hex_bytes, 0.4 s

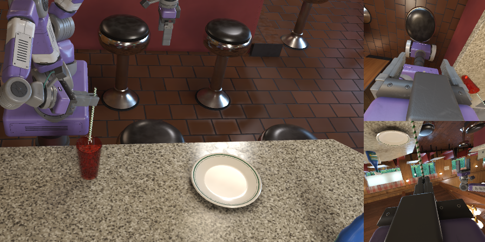R -144 816 994, 81 35 47, -50 1 87, 5. L 50 855 1467, 0 100 0, 17 0 -98, 94. Camera 1129, 9 65 75, 99 -14 0

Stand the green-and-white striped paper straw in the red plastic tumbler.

82682C7B38147F2817EC7800800800800800800000
